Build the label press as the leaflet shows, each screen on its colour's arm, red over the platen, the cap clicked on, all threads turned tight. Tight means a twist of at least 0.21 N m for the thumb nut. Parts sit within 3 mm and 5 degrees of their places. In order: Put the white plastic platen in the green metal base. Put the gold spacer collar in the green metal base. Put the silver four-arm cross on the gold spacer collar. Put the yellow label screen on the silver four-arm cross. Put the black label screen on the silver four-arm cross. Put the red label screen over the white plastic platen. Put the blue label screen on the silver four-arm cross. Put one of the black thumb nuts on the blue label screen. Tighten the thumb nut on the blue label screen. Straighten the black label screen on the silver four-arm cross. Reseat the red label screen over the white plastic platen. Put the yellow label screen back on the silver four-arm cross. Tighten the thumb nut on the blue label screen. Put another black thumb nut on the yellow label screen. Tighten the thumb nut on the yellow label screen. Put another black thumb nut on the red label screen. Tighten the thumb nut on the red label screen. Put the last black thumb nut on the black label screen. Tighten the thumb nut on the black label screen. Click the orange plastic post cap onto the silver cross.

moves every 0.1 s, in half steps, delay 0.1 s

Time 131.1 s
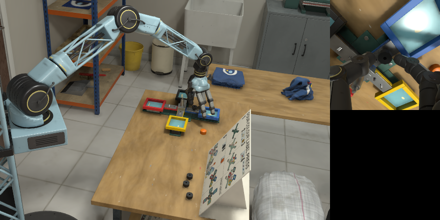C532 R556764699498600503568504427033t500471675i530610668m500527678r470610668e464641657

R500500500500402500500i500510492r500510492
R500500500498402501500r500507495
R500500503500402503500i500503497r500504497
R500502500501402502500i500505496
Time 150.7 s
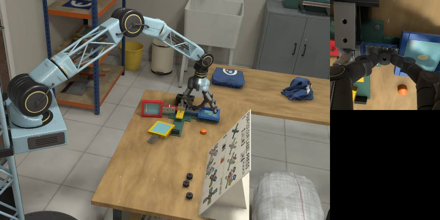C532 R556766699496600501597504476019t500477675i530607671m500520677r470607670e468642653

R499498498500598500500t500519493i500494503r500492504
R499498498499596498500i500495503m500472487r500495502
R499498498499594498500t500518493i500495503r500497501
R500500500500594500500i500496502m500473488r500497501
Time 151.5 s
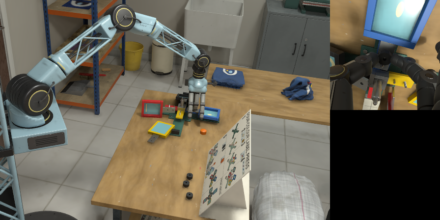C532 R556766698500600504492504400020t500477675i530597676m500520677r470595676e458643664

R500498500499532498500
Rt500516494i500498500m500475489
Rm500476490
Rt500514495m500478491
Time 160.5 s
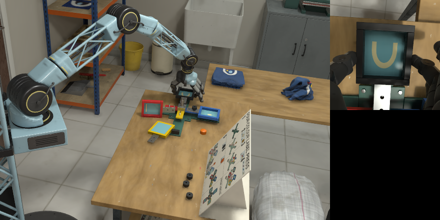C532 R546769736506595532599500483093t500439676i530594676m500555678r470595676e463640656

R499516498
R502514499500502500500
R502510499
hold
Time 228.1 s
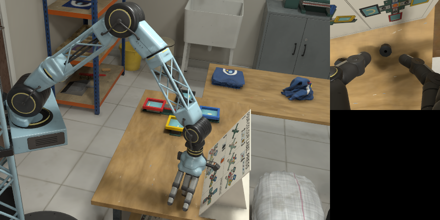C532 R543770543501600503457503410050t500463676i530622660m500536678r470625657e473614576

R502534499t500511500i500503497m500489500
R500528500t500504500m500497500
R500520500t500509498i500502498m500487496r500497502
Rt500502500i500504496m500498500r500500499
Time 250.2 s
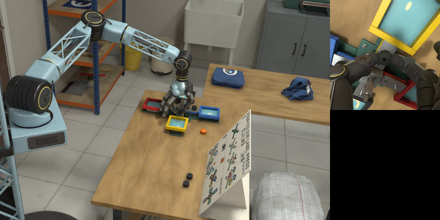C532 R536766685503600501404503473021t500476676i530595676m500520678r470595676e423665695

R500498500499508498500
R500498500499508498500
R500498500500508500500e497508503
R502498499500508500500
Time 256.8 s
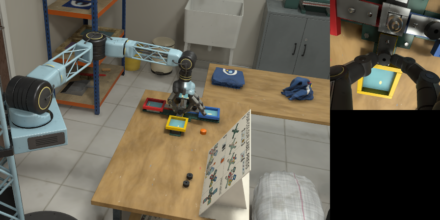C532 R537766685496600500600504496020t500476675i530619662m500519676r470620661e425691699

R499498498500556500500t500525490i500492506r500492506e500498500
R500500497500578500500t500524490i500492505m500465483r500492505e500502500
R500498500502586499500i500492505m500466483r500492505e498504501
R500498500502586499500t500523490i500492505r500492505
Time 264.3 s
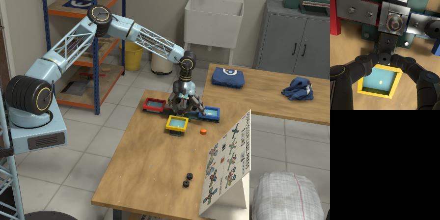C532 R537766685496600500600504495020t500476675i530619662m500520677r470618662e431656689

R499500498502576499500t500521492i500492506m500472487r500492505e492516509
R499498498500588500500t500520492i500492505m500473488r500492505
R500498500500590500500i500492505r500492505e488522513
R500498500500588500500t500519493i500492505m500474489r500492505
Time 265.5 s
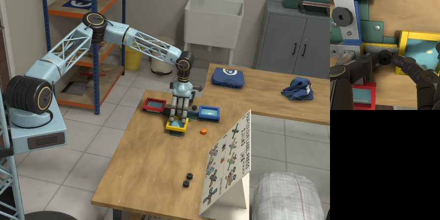C532 R537766685501600503476503403020t500477676i530598675m500520677r470595676e425667695

R498500501500584500500m500479492e488522510
R498500501500584500500t500514495
R498500501500584500500e489522509
R500498500500580500500m500480492
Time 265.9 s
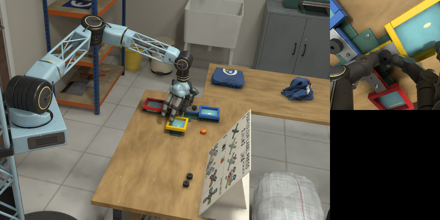C532 R536766685503600502425503434020t500477676i530595676m500520677r470594676e423671697

R500500500500558500500e494516505
R500500500500534500500t500513495
R499498498500520500500
R500498500500518500500
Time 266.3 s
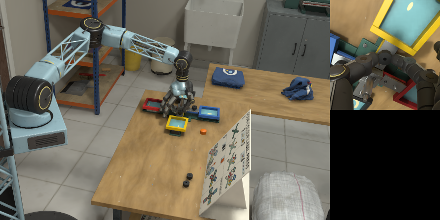C532 R536766685503600501404503472020t500477676i530594676m500520677r470594676e422674698

R500498500502518499500
R500500500502518499500
R500500500500518500500e497508503
R500498500500518500500
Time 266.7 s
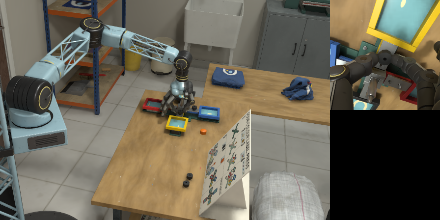C532 R536766685504600501401504485020t500477676i530594676m500520677r470594676e421674699

R500498500500518500500
R500498500500518500500e495514504
R500500500500518500500
R500500497500518500500e491550511
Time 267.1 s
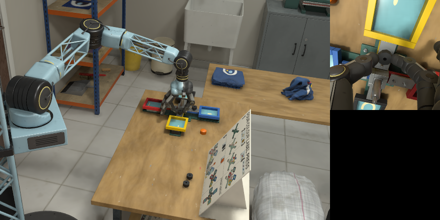C532 R536766685503600500400503499020t500477676i530594676m500520677r470594676e421676699

R499500498500516500500e489586515
R497502500500512500500e488588513
R498498501
hold
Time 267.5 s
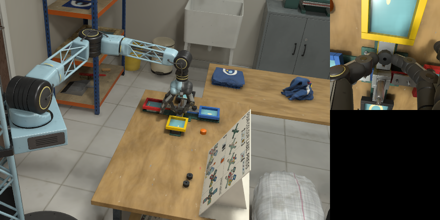C532 R536766685503600500401503510020t500477676i530595676m500520677r470594676e419690701

hold
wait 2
R502500499t500506498m500491497
R502500499499498498500t500499500m500499500
R502498499499494498500m500501500
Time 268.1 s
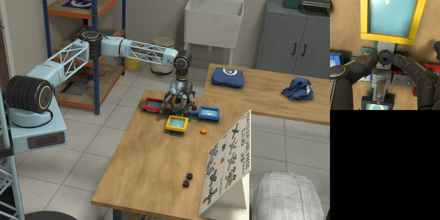C532 R536766685503600500401503511021t500477676i530595676m500521677r470594676e419691701

R502500499500492500500t500499500
R502500499500486500500t500499500
R500500497500474500500t500498500m500500499e500502500
R499498498500452500500t500496500m500503500
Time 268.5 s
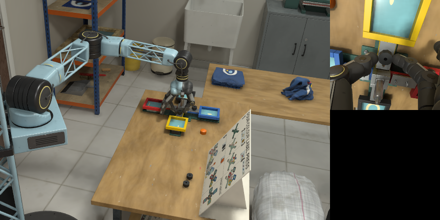C532 R536766685504600500400504502025t500475676i530595676m500523678r470594676e419690701

R500496497500432500500e502492499
R502492499500420500500m500503500e506488498
R502494499500418500500i500504498m500501500r500504498e506492498
R500496500500418500500t500499500i500516492r500515492e506492498
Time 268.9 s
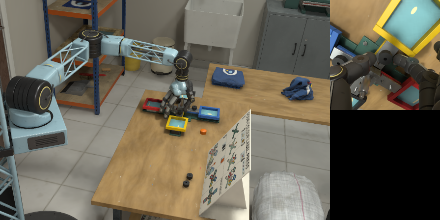C532 R537765685503600502411504454031t500472676i530595676m500526677r470594676e420689701

R499498498500418500500t500499500i500517491m500501500r500517491
R500498500500416500500i500516490r500516490e506494498
R502498499500416500500i500514490m500501501r500514490
R502502499498416501500i500512490r500512491e512492495
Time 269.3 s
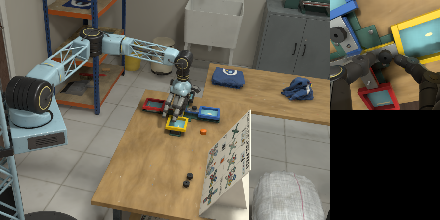C532 R537764684502600503454504412033t500471676i530613666m500527678r470612666e421687701

R500500500498416501500i500509493e512492495
R500498500500416500500r500506495e506498498
R502498499500416500500i500505496
R502500499500416500500e507492496
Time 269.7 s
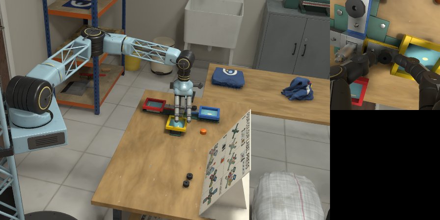C532 R537764684500600503513503401034t500471676i530622659m500528678r470623658e423686700

R502502499500416500500i500502498e506498498
R500504500500416500500
R500504500500414500500e510496497
R502504499500412500500
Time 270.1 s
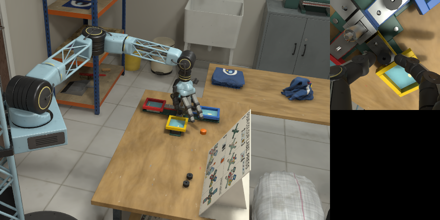C532 R537765685498600503568503427034t500471676i530625657m500528678r470624657e424684699

R500504500498432501500e506498498
R500500500500466500500
R500500500
hold
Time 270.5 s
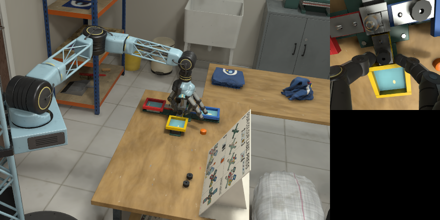C532 R537766684497600501591503459034t500471676i530625657m500528678r470624657e425684699

hold
R498500501498466501500t500504500m500496500e500502500
R498500501498430501500t500505500m500494500e504500499
R501500502500424500500t500505500m500494500
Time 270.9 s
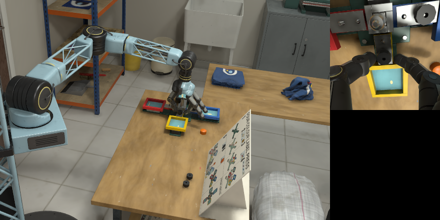C532 R537766685496600501597504474030t500472676i530625657m500526678r470624657e425684699

R500500500500456500500t500501500m500498499
R499500498500490500500t500508497i500496503m500488495r500497503
R499500498500508500500t500514495i500493506m500478491r500494505e498506501
R500500500500516500500t500519492i500493506m500472487r500493506e498508501
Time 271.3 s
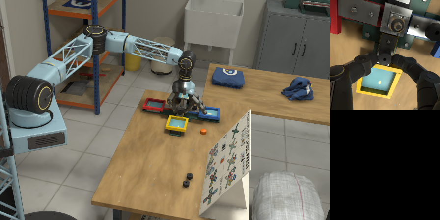C532 R537766685496600500600504500022t500476675i530622659m500521677r470623658e425682699

R500498500500526500500t500520492i500492506m500470486r500492506
R499498498500540500500i500492506r500492506e498504501
R500498497500562500500t500520492i500492506m500469486r500492506
R500500497500580500500i500492505m500470486r500492505e498508501
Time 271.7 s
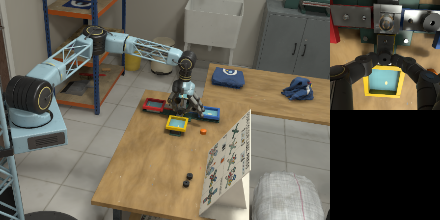C532 R537766685496600500597504477020t500477675i530613666m500520677r470614665e425684699

R502498499502586499500i500492505r500492505
R500498500502586499500i500492505m500471487r500492505e493510504
R499498498500586500500t500519492i500492505r500492505
R499500498500584500500r500492504e493510504
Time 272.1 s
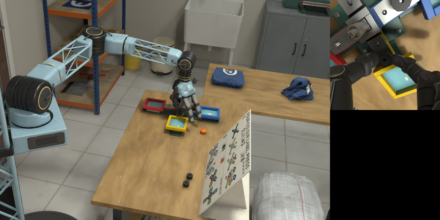C532 R537766685498600503565504424020t500477675i530604672m500520677r470604672e424685699

R499498498500584500500
R500498500500584500500t500519493i500499500r500495502e494504502
R500498500500584500500e493510504
R500500500500584500500
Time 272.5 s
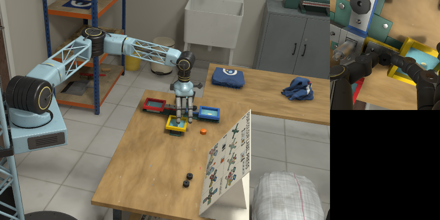C532 R537766684499600504510504401020t500477675i530599675m500520677r470597675e423686700

R500500500502586499500i500497501m500472488r500498501e488508505
R500498500502584499500
R498498501500582500500t500517493i500496501m500473488e493510504
R498498501500582500500
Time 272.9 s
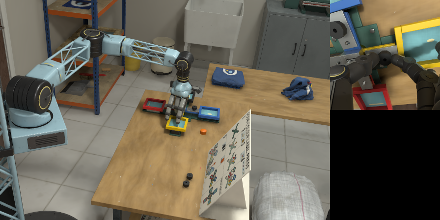C532 R537766685502600504450504413020t500477675i530596676m500520677r470595676e422688700

R498500501500582500500t500516494m500474489e493512504
R498498501500582500500
R500500500500580500500m500475489e494510502
R500498500500558500500t500515494
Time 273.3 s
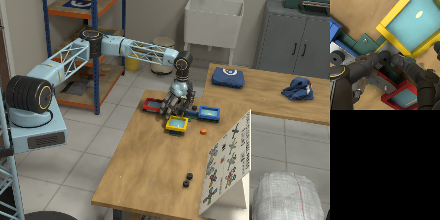C532 R536766685503600502410503456020t500477675i530594676m500521677r470595676e420689701

R500500500500526500500
hold
hold
R501498502500498500500t500510497m500483494
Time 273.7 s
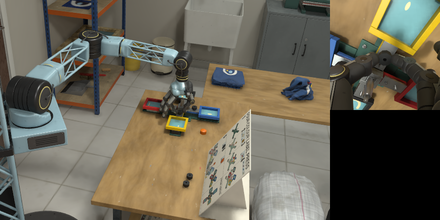C532 R536766685503600501404503474020t500477675i530594676m500520677r470595676e420690701

R500498503500494500500t500502499m500496499
R500498503500492500500t500499500m500501500
R500500503500488500500
R500500500500476500500t500499500
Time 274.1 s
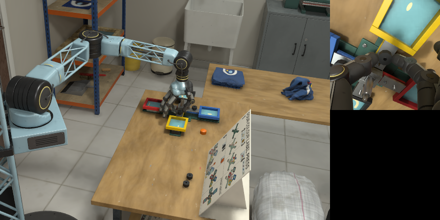C532 R536766685503600501405503470024t500476675i530594676m500523678r470595676e420690701

R499500498500462500500m500500499e500498500
R500498497500444500500t500496500i500502499m500503500r500502499e504500499
R502496499500428500500
R502494499500420500500m500503500e507488496
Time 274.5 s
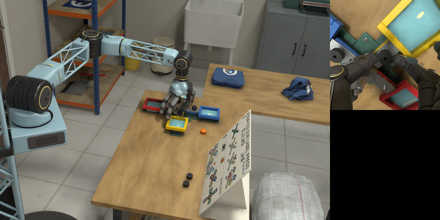C532 R536766685503600502419503441028t500473675i530595676m500525678r470595676e420689701

R499494498500418500500i500509496r500509496e506494498
R499496498500416500500t500499500i500518490r500516491
R502496499500416500500i500517490r500516490e507488496
R502498499501416502500i500515490r500516489e512494495
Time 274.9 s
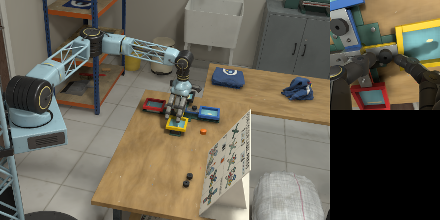C532 R536765685501600503467504406032t500471675i530607669m500527678r470607670e421687700

R500500500500416500500i500511492r500513491
R502500499500414500500t500499500i500509494r500509493e507494496
R502500499500414500500i500507495r500505495
R502502499498416501500r500502498e510500497
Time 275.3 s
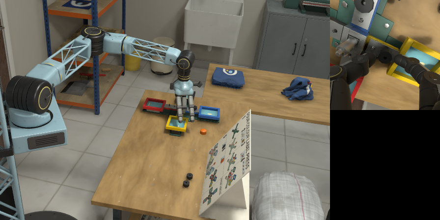C532 R537765684499600504529504404033t500471675i530622659m500527678r470622660e423685700

R500500500500416500500r500503497
R500504500500414500500r500503497e506498498
R502506499500414500500i500501499r500503497e506500498
R502504499500432500500r500503497
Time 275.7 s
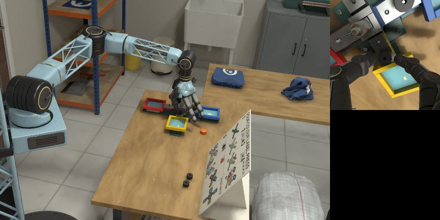C532 R537765685497600502579504439033t500470675i530623658m500527678r470619662e424684699

R500500500500466500500r500503497
Ri500502498
Rr500503497
Rr500504496
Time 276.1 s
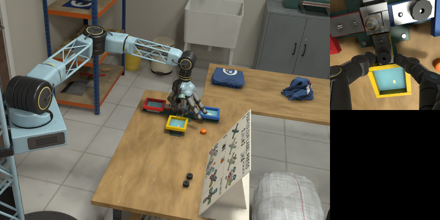C532 R537766684497600501591504459033t500470675i530623659m500527678r470616664e425683699

R500498500500482500500t500503500i500502498m500498500r500509493e500500500
R501500502500446500500t500504500m500496500e504500499
R501500502500422500500
R500500500500440500500t500504500m500496500e500498500
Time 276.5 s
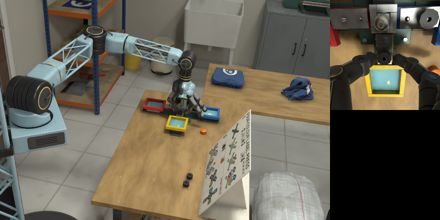C532 R537766685497600501598504483029t500473676i530622659m500525678r470622660e425683699

Rt500499500m500496500
R500502500498500501500t500504499i500502498m500493498r500500499
R500500500500510500500t500514495i500499501m500480492r500497502
R499500498500518500500t500524490i500495504m500467483r500494505
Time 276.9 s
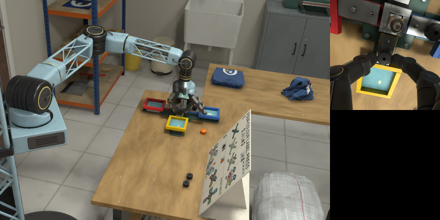C532 R537766685496600500600504500023t500474675i530621660m500520677r470622660e425683699

R499500498500528500500t500526489i500492506m500465481r500494505
R502500499500548500500t500525489i500491506m500464481r500495504e500504500
R502500499500570500500t500524490i500492506m500465482r500495503e498508501
R500500500500584500500i500492505m500465483r500496503e497512503
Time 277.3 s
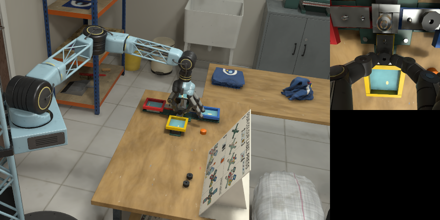C532 R537766685496600501596504473019t500477675i530612667m500519676r470613667e425683699

R500500500502586499500i500492505m500466483r500497502
R500500500502586499500r500495503e494504502
R500500500500584500500t500523491i500494504m500467484r500498501e494506502
R500500500500584500500t500522491i500494503r500498501e493510504
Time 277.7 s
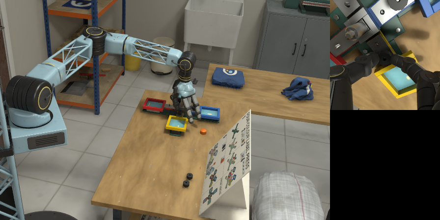C532 R537766685497600503562504421019t500477675i530604672m500519677r470607671e425684699

R500500500499584498500i500496502r500497502
R500500500499584498500t500521492m500468485r500495502e493506504
R500500500500584500500t500520492i500498501m500469485r500496502e488510505
R498500501500586500500i500497501r500497501
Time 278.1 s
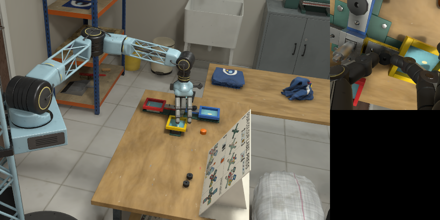C532 R537766684500600503505504400019t500477675i530599675m500520677r470602673e423686700

R498500501500586500500t500519493m500470486r500495502e493508504
R498500501502584499500i500498501
R500500503500582500500i500498501r500495502e493512504
R500500503500580500500m500471487r500496502
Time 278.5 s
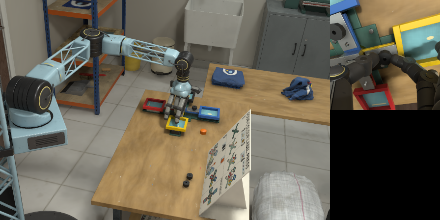C532 R536766684502600503446504416019t500477675i530596676m500520677r470598675e421687700

R500500503500580500500e493514504
R500500503500582500500t500517494m500472488
R501502502500572500500t500516494m500474489e494512502
R501500502500542500500t500515494
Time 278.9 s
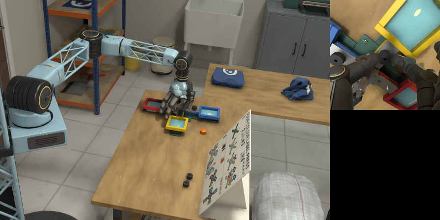C532 R536766685503600502408504460020t500477675i530595676m500520677r470594677e420689701

Rm500475489
Rt500514495m500476490
Rm500477490
Rt500509497m500484494
R501500502500496500500t500502499m500496499
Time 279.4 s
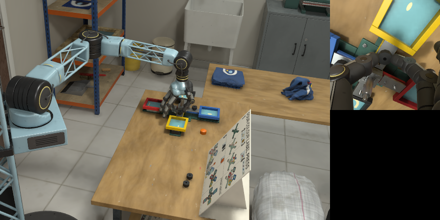C532 R536766685503600501404504471020t500477675i530595676m500520677r470594677e420690701

R500500503500490500500t500499500m500501500
R498502501500480500500
R500500500500466500500t500499500
R502498499500444500500t500499500m500500499e506492498
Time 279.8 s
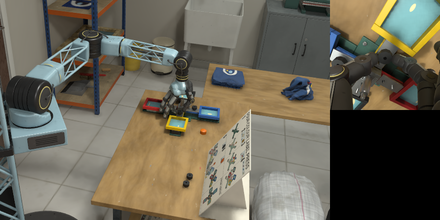C532 R536766685503600501408504462023t500476675i530595676m500522678r470594677e420690701

R500496497500426500500t500496500m500503500e506494498
R500496497500418500500m500503500e506494498
R502496499500416500500e506494498
R502496499500416500500t500499500i500505497r500506497
